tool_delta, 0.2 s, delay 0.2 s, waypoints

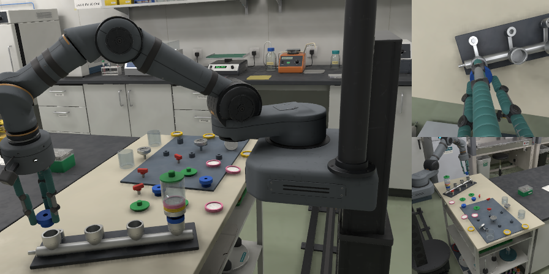R -399 437 826, -2 99 16, 80 -8 59, 41. Base. Camera 564, -2 31 95, 100 6 0

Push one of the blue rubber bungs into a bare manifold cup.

R501501505501500500493 B500499500
